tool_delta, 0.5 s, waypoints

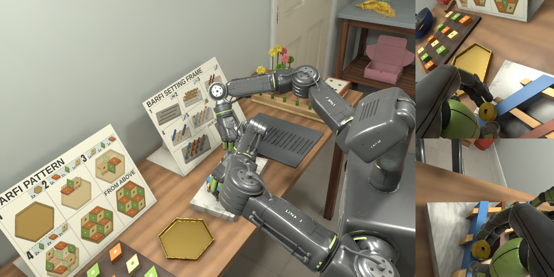R 43 864 1091, 0 100 0, 35 0 -94, 29, tips 15 24 125, 24 68 126, 6 68 125, -10 40 66, -22 39 60. L -4 863 896, 0 100 -1, 84 1 54, 28, tips 16 -25 124, 24 -68 125, 6 -68 125, -10 -40 66, -21 -39 59. Base. Camera 932, -4 59 81, 100 7 0

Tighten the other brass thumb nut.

R501500500500501499478t500507499i500493500m500495500r500500500l500500499 L498500501500499500495t499496500i500501500m500503499r500500500l500500500 B500500500
